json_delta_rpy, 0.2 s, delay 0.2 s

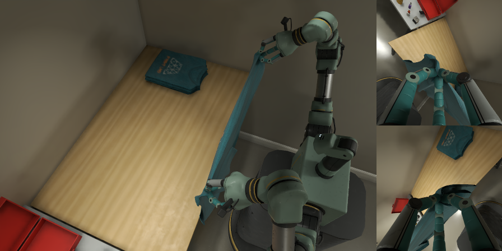R 379 -296 559, 70 1 -71, -71 1 -70, 2, tips 0 -5 146, 6 8 146, -11 6 144. L 388 300 558, 71 0 -71, 71 0 71, 1, tips 0 4 146, 7 -8 146, -8 -6 141. Base. Camera 334 553 1297, 22 -50 -84, -93 -37 -3

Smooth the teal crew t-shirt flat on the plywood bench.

{"right": {"grip": 0.23}, "left": {"grip": 0.19}}
